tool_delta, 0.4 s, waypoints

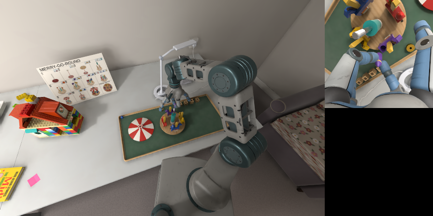R 81 636 474, 10 99 -7, -34 10 94, 7, tips 0 -14 156, 98 0 155, 0 12 157, -98 0 156. Base. Head 8 55. Camera 1525, 0 82 57, 100 0 0

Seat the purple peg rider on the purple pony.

R510500520501499488493t500506497i500500500m500489494r500500500
